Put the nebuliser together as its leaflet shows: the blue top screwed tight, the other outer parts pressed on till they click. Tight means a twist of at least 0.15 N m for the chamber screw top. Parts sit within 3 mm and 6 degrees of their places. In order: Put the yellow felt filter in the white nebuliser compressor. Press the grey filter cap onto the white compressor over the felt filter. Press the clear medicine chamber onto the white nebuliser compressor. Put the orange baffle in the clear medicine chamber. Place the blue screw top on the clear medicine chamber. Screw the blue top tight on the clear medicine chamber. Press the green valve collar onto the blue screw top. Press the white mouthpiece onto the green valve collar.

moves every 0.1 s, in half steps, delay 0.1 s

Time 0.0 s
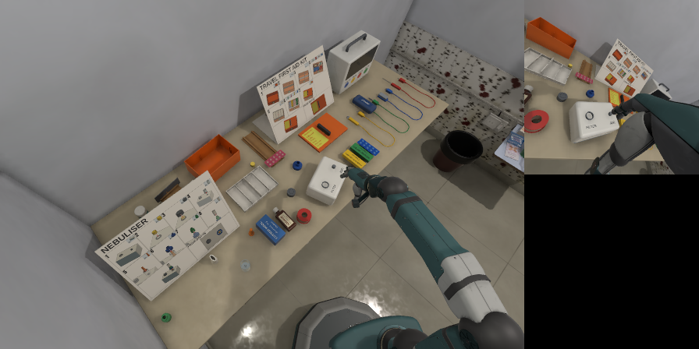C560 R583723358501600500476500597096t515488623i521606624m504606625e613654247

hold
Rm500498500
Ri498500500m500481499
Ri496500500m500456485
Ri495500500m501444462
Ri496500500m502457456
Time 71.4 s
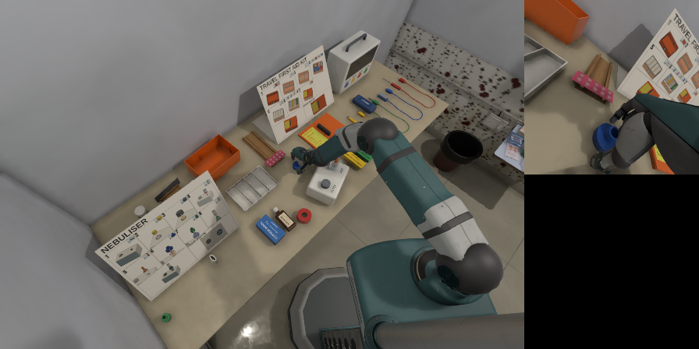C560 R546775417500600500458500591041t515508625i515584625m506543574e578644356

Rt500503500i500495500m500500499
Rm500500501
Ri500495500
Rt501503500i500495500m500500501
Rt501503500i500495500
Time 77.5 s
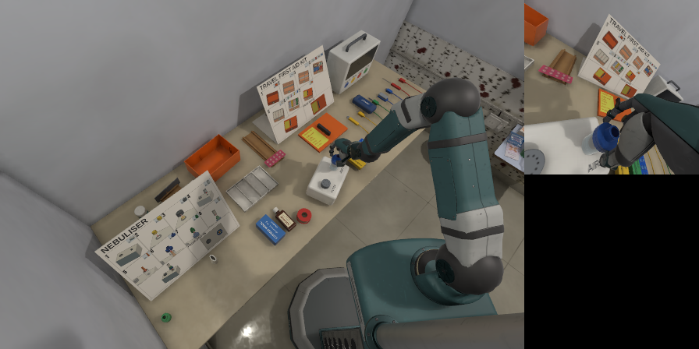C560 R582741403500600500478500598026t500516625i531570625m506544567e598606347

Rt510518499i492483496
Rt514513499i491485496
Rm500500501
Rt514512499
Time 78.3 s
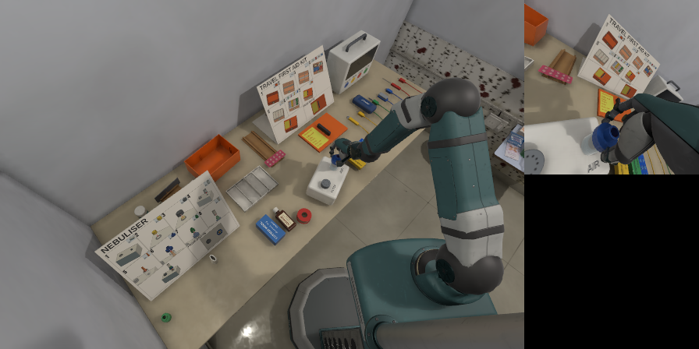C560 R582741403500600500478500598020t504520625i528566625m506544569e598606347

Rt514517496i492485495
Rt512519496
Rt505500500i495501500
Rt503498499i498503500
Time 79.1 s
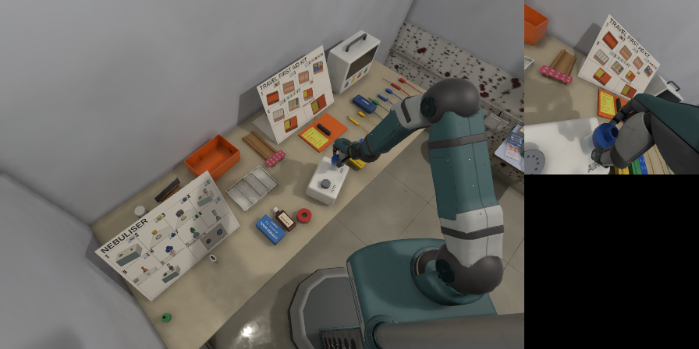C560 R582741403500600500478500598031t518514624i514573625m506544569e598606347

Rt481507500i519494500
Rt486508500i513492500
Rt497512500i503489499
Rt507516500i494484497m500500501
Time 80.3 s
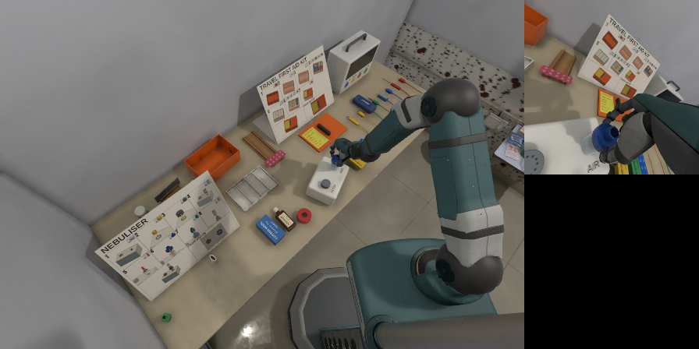C560 R582741403500600500478500598022t506519625i526567626m506544570e598606347

Rt512519496
Rt510519496i498483496
Rt503499499i497502500
Rt502496500i498505500
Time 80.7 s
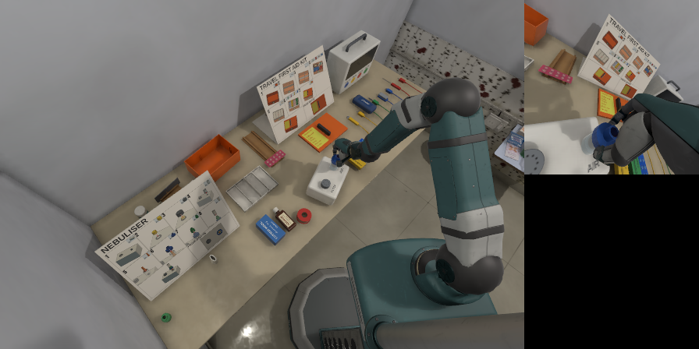C560 R582741403500600500478500598025t517517625i516569625m506544570e598606347

Rt500496500i499505500
R500500500t494497500i505503500
Rt486501500i513499500
Rt481505500i519495500
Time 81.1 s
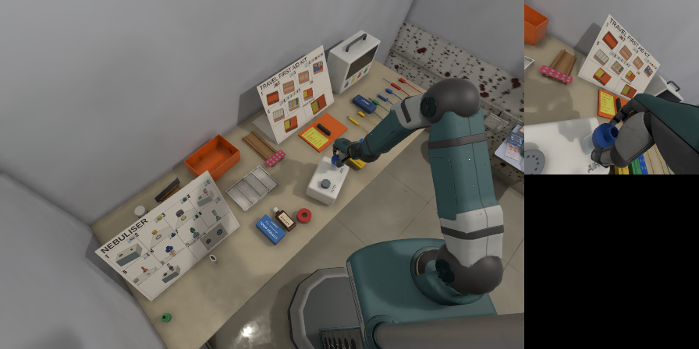C560 R582741403500600500478500598031t517513625i515574625m506544570e598606347

Rt483507500i517493500
Rt493510500i508491499
Rt504515500i497486498
Rt511519499i491482496
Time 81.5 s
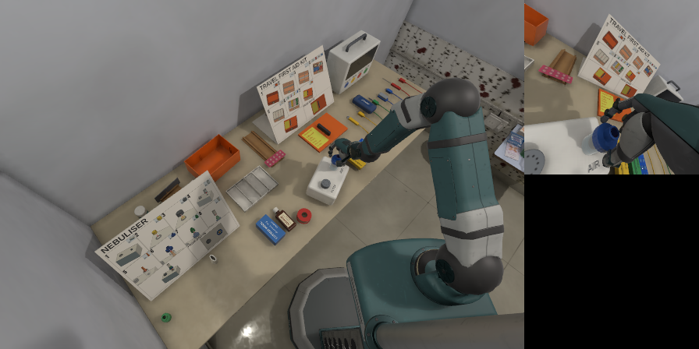C560 R582741403500600500478500598022t497519625i535568625m506544570e598606347

Rt514513499i491486496
hold
Rt514512499i491487495
Rt514513498i491487495
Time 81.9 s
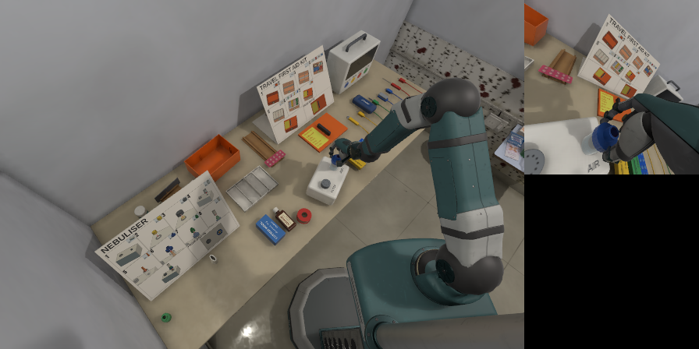C560 R582741403500600500479500598018t501522625i532564626m506544570e598606347

Rt514514497i490487494
Rt515516497i491486495
Rt514517496i492485495
Rt513518496i494484495
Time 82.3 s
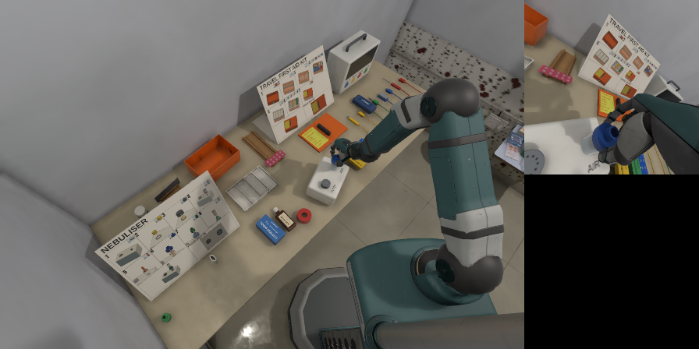C560 R582741403500600500478500598023t508518625i524568625m506544570e598606347

hold
Rt504501499i496501500
Rt502498499i498504500
Rt501497500i498505500
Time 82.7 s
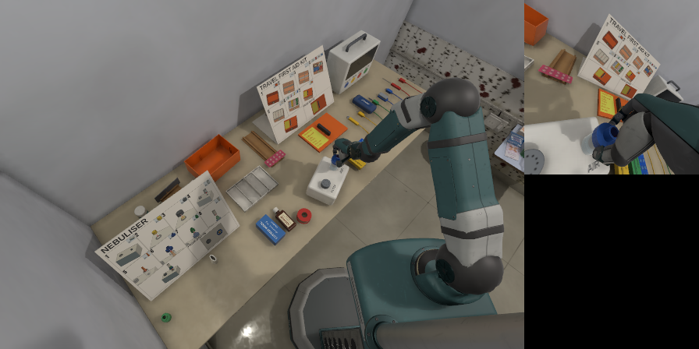C560 R582741403500600500478500598026t517516625i515569625m506544570e598606347

R500500500t497497500i502504500
Rt490499500i510501500
Rt483504500i517497500
Rt481507500i518493500
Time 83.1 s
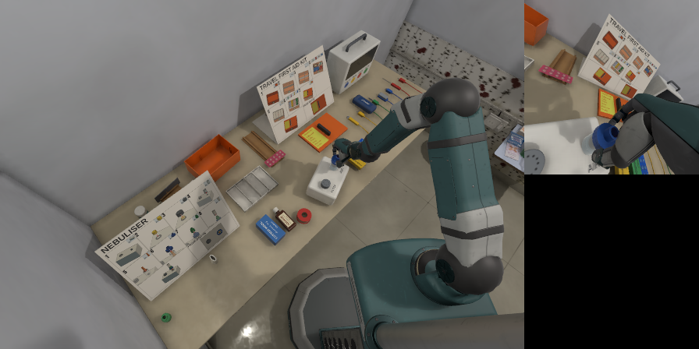C560 R582741403500600500478500598032t514513625i517574625m506544570e598606347

Rt488509500i511492499
Rt499513500i501488498
Rt509517499i493484496
Rt511518499i491483496
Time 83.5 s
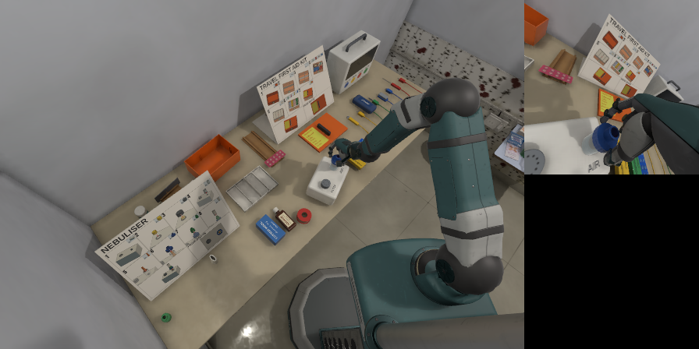C560 R582741403500600500478500598019t497521625i534565625m506544570e598606347

Rt514512499i492486496
Rt514512499i491487496
Rt515512498
Rt515513498i490487495
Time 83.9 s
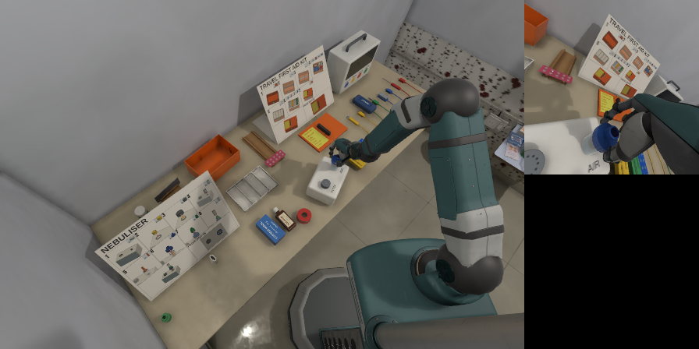C560 R582741403500600500479500598017t501522625i531564625m506544570e598606347

Rt515515497i491487495
Rt515516497i491486495
Rt514518496i493485495
Rt513519496i495484495
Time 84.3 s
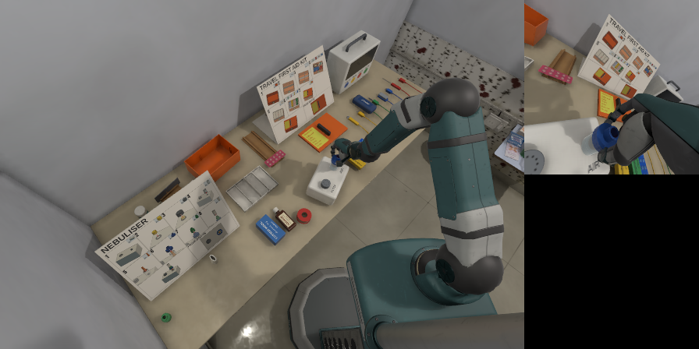C560 R582741403500600500478500598024t509518625i522568626m506544570e598606347

hold
Rt503499499i497503500
Rt501496499i498506500
Rt499496499i500505500
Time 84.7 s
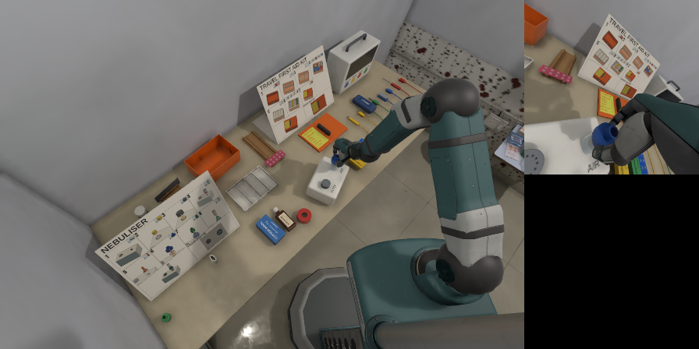C560 R582742403500600500478500598025t518517625i515569625m506544570e598606348

R500500500t493498500i507503500
Rt485502500i515498500
Rt481506500i519494500
Rt485508500i515492500
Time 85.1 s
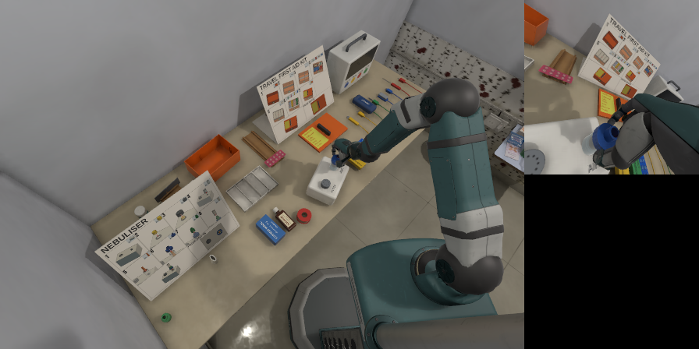C560 R582742403500600500478500598031t511513624i521574625m506544570e598606347

Rt495511500i505490499
Rt505515500i495486497
Rt510518499i490483495
Rt513513500i491486496
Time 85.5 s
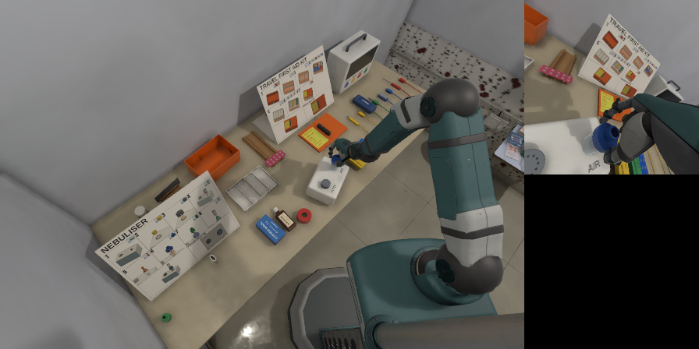C560 R582742403500600500478500598017t498522624i534564625m506544570e598606348

Rt513513499
Rt514513499i492487496
Rt514514498i491487495
Rt515514497i491486495
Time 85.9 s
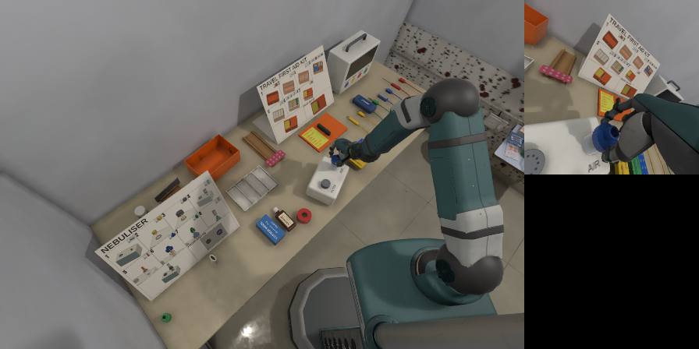C560 R582742403500600500478500598019t502521625i531565625m506544570e598606347

Rt515516496i491486494
Rt514517496i492485495
Rt513519496i493484495
Rt511519496
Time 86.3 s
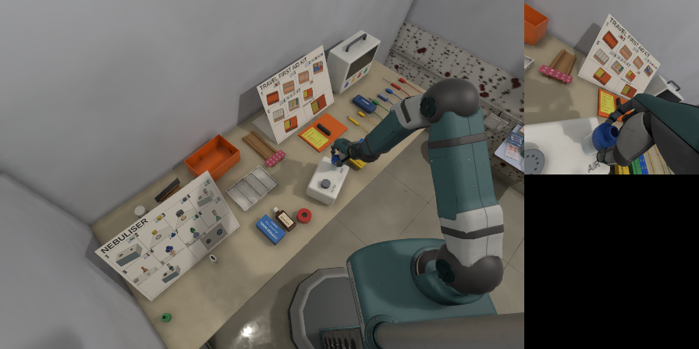C560 R582742403500600500478500598025t511517625i521569625m506544570e598606348

Rt504500500i496501500
Rt502497499i498504500
Rt501496500i499505500
R500500500t496498500i504503500
